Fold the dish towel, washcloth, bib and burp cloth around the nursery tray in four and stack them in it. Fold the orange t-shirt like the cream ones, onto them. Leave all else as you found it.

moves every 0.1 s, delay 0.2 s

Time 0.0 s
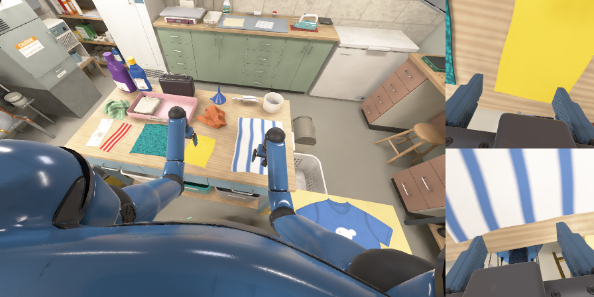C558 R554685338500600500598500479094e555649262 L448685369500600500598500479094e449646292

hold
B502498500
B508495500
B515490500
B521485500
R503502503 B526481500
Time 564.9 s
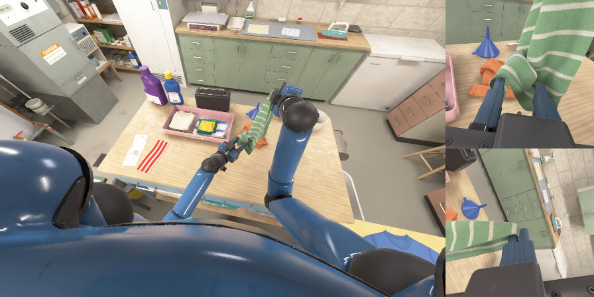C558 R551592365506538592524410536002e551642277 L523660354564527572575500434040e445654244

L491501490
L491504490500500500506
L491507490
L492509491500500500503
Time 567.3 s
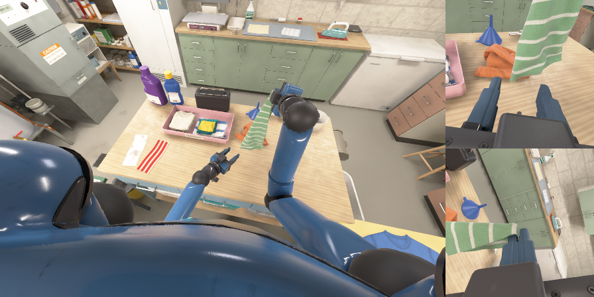C558 R551592365506538592524410536002e551642277 L514668344564527572575500434049e439652232

hold
hold
hold
hold
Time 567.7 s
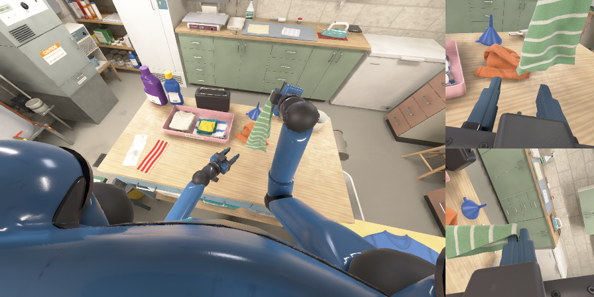C558 R551592365506538592524410536002e551642277 L514668344564527572575500434049e438652232

hold
hold
hold
hold
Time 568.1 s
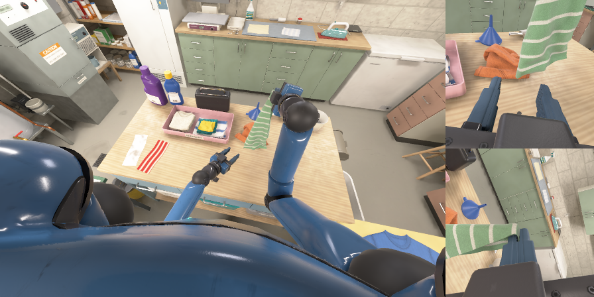C558 R551592365506538592524410536002e551642277 L514668344564527572575500434049e438652232

hold
hold
hold
hold
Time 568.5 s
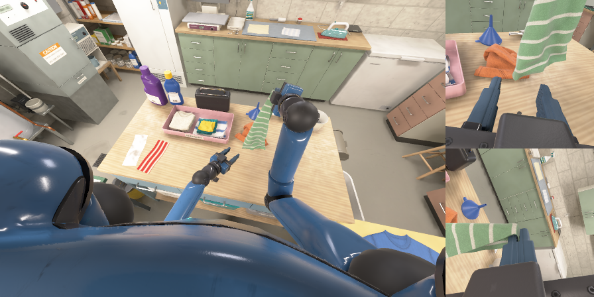C558 R551592365506538592524410536002e551642277 L514668344564527572575500434049e438652232

hold
hold
hold
hold
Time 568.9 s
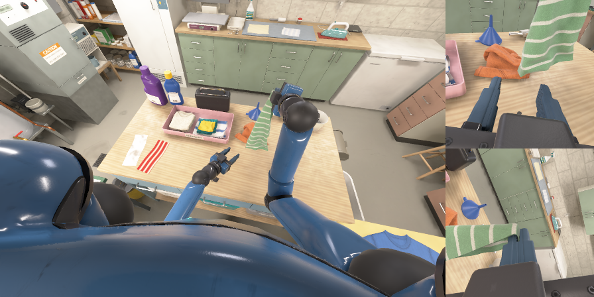C558 R551592365506538592524410536002e551642277 L514668344564527572575500434049e438652232

hold
hold
hold
hold
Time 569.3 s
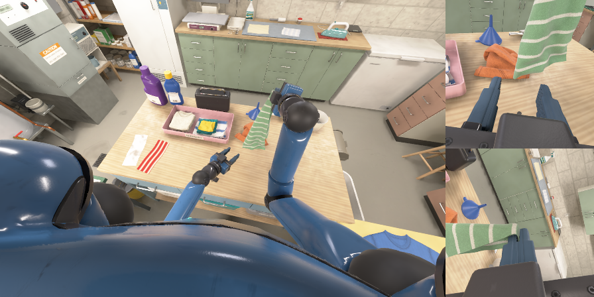C558 R551592365506538592524410536002e551642277 L514668344564527572575500434049e438652232

hold
hold
hold
hold
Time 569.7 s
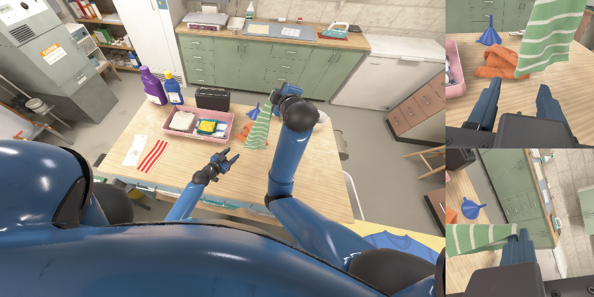C558 R551592365506538592524410536002e551642277 L514668344564527572575500434049e438652232

hold
hold
hold
hold
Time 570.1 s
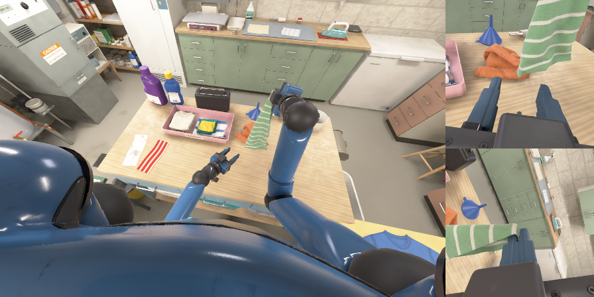C558 R551592365506538592524410536002e551642277 L514668344564527572575500434049e438652232

hold
hold
hold
hold
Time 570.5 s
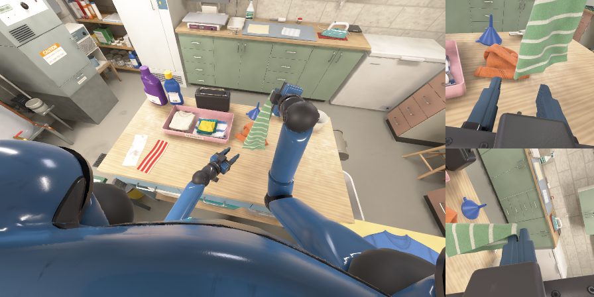C558 R551592365506538592524410536002e551642277 L514668344564527572575500434049e438652232

hold
hold
hold
hold
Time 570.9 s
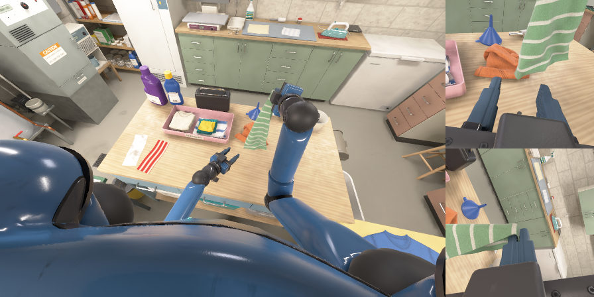C558 R551592365506538592524410536002e551642277 L514668344564527572575500434049e438652232

hold
hold
hold
hold
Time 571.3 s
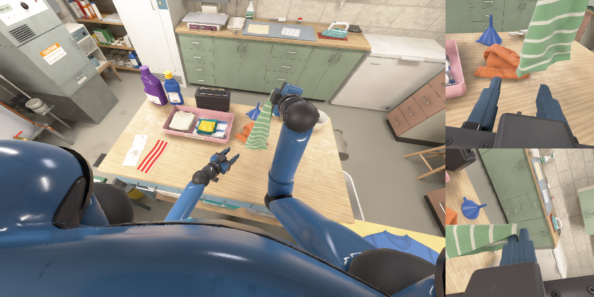C558 R551592365506538592524410536002e551642277 L514668344564527572575500434049e438652232

hold
hold
hold
hold
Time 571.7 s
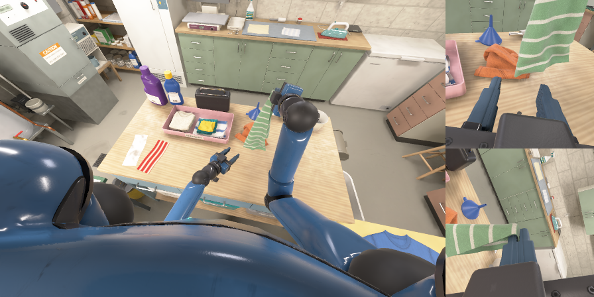C558 R551592365506538592524410536002e551642277 L514668344564527572575500434049e438652232

hold
hold
hold
hold
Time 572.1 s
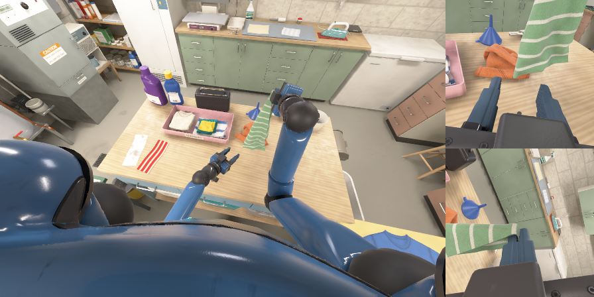C558 R551592365506538592524410536002e551642277 L514668344564527572575500434049e438652232

hold
hold
hold
hold
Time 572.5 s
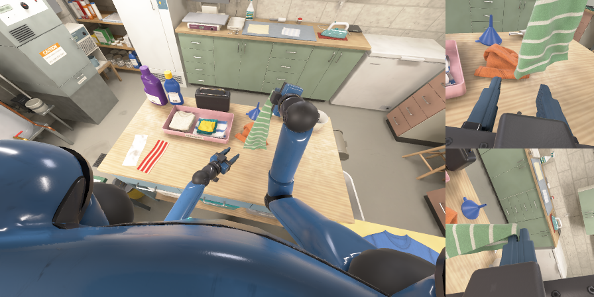C558 R551592365506538592524410536002e551642277 L514668344564527572575500434049e438652232

hold
hold
hold
hold
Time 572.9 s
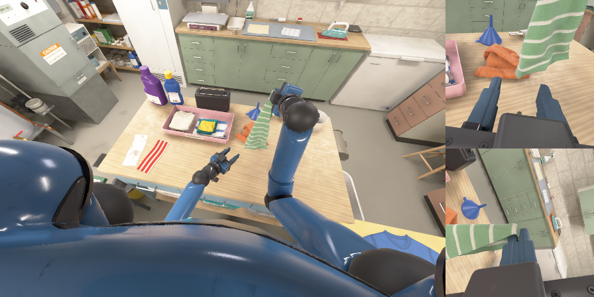C558 R551592365506538592524410536002e551642277 L514668344564527572575500434049e438652232

hold
hold
hold
hold
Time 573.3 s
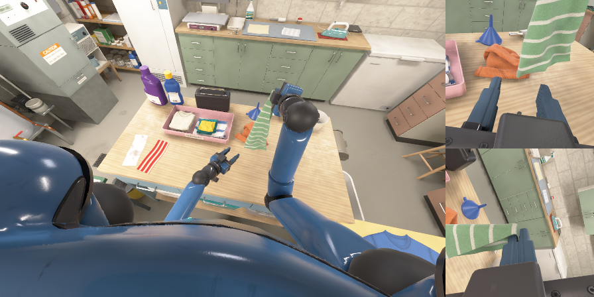C558 R551592365506538592524410536002e551642277 L514668344564527572575500434049e438652232

hold
hold
hold
hold
hold
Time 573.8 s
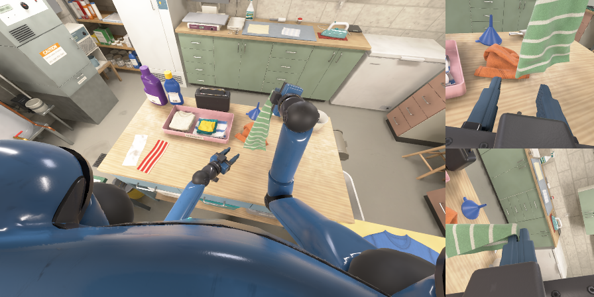C558 R551592365506538592524410536002e551642277 L514668344564527572575500434049e438652232

hold
hold
hold
hold
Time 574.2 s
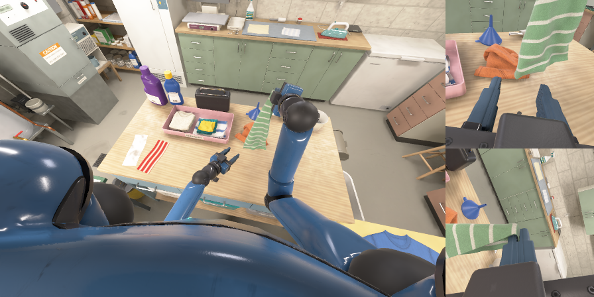C558 R551592365506538592524410536002e551642277 L514668344564527572575500434049e438652232

hold
hold
hold
hold
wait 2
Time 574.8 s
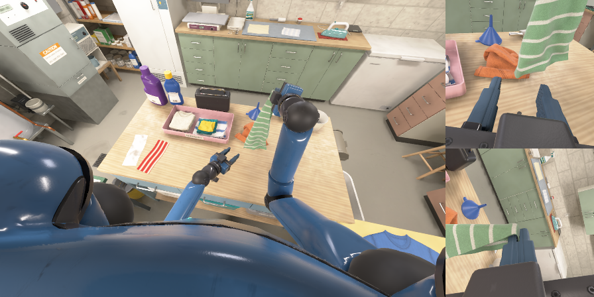C558 R551592365506538592524410536002e551642277 L514668344564527572575500434049e438652232

hold
hold
hold
hold
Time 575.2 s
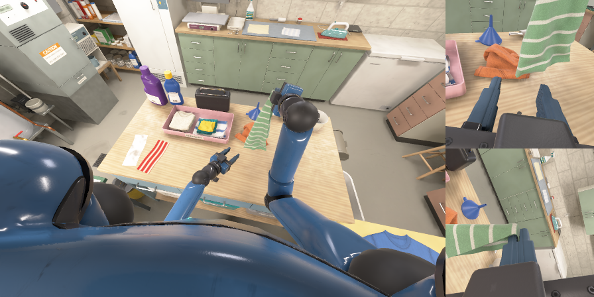C558 R551592365506538592524410536002e551642277 L514668344564527572575500434049e438652232

R500500501500503500500 L502500500500498500500
R499500503500507500500 L503500501500496500500
R498499504500509500500 L504500501500496500500
R498498504500510500500 L504500501500496500500
R499499504500511500500 L505500501500495500500
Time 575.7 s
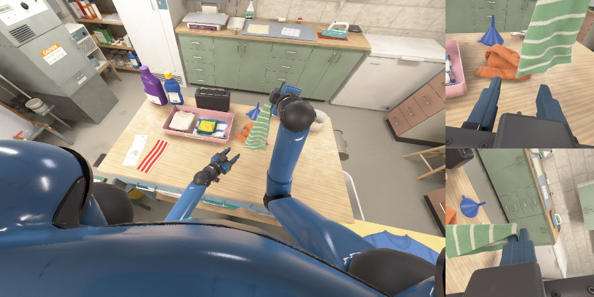C558 R551592366512538592526410534002e548641278 L515668344561527575577500437049e437652233

R499499504500512500500 L506500501500494500500
R499499504500513500500 L506501501500494500500
R499499505500514500500 L506500501500494500500
R498500505500514500500 L506500502500493500500
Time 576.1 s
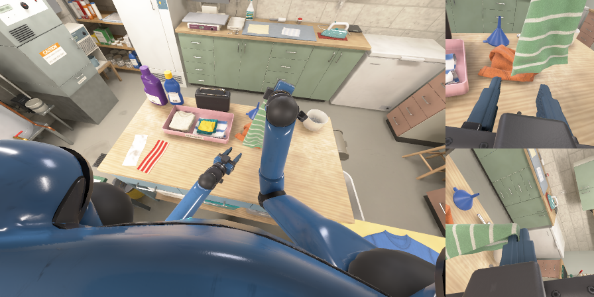C558 R551592368528539588532410529002e542639280 L518669345555527579582500443049e437652236

R497499505500515500500 L506500502500493500500
R498499504500515500500 L507500502500493500500
R498499504500515500500 L507500502500492500500
R498499504500515500500 L507500502500492500500
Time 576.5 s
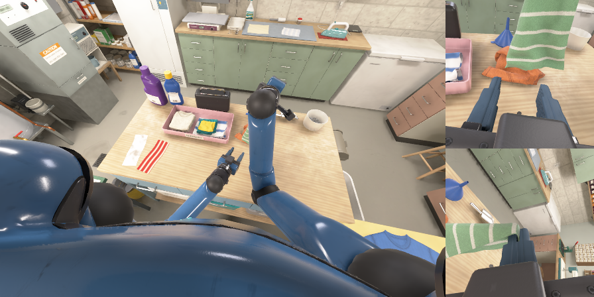C558 R550591371549539578538410520002e536635283 L521669346545527585588501453049e437653240

R498499504500515500500 L507500501500493500500
R497499504500515500500 L506500501500493500500
R497499504500515500500 L506499501500493500500
R497499503500514500500 L506500501500493500500
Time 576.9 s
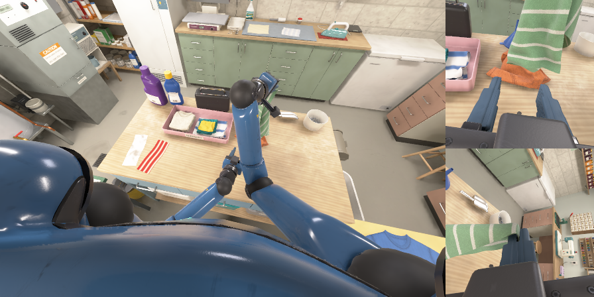C558 R549591372564539566542410512002e530630288 L524669347536527589593501462049e440654245

R497499503501514500500 L506500501500493500500
R498499503501513500500 L506500501500494500500
R498499503500512500500 L506500501500495500500
R497499502500511500500 L505500501500495500500
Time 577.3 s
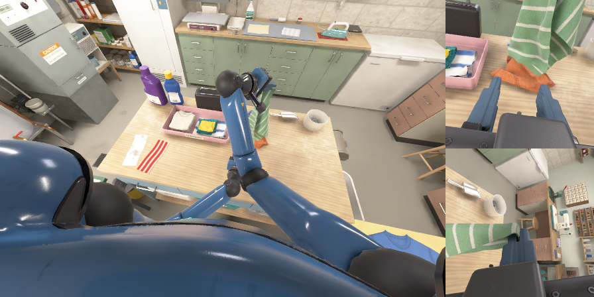C558 R547591374579538549543410501002e526623293 L527669347525527593597500474049e445655249

R497499502500510500500 L505500501500495500500
R498499502500509500500 L504500500500495500500
R498500501500507500500 L503499500500496500500
R499500500500504501500
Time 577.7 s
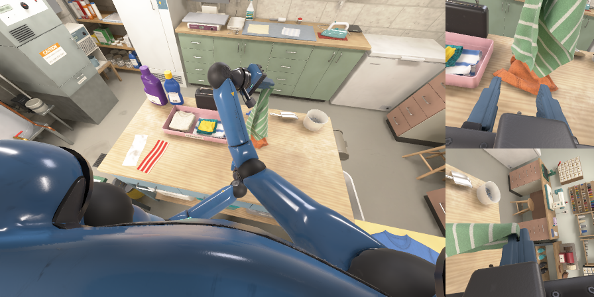C558 R546591375586538535542410494002e523617297 L529669348518526595598501482049e449655252

hold
R500499500500500500500
hold
L500500500
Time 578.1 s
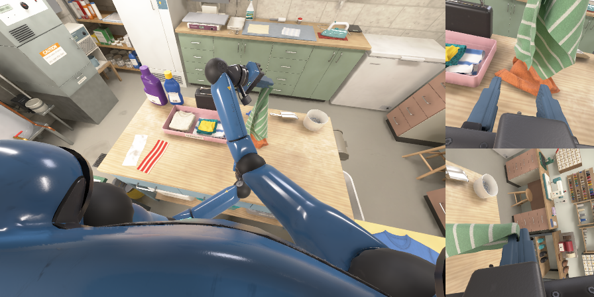C558 R546591376586539532543410493002e523615298 L529669348516527595599501483049e450655252

hold
hold
hold
hold
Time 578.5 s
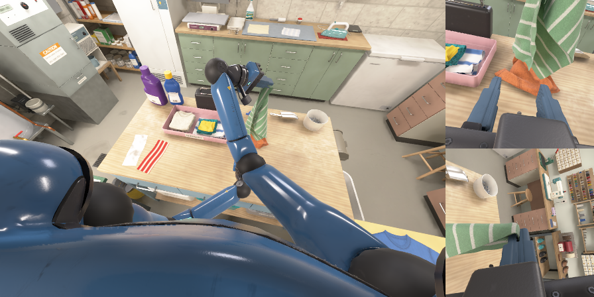C558 R546591376587538532543410493002e523615298 L529669348516527595599501483049e450655252

hold
hold
hold
hold
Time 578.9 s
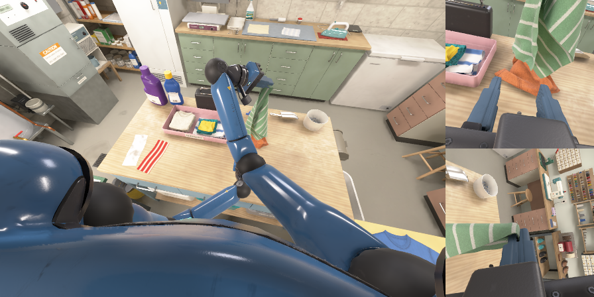C558 R546591376587538532543410493002e523615298 L529669348516527595599501483049e450655252

hold
hold
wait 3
L503500503
L506501507500499500500
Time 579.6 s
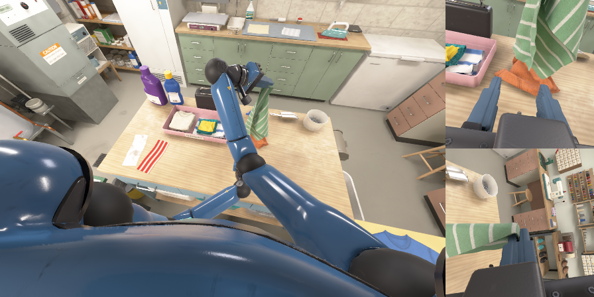C558 R546591376587538532543410493002e523615298 L529669348516527595599501483049e450655252

L508501510
L509501512500499500497
L508501513
L508502514500499500496
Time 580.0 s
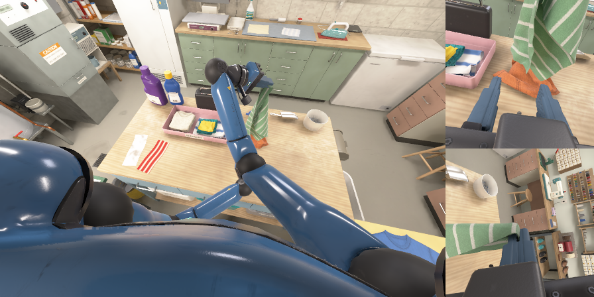C558 R546591376587538532543410493002e523615298 L532669351515526595599500484049e455655255

L507502515500499500500
L506501515500499500500
L504502516
L503502516500500500496
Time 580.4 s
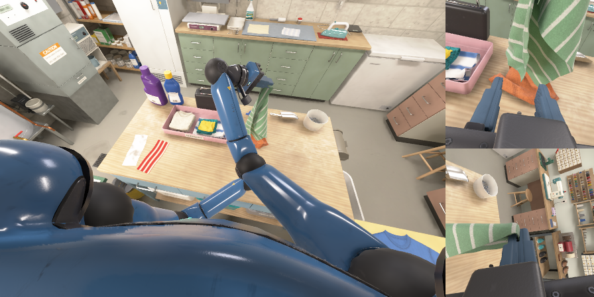C558 R546591376586538532543410493002e523615298 L535670358514526595599501486045e460654259

L503502515
L503502514
L502502511
L501502509
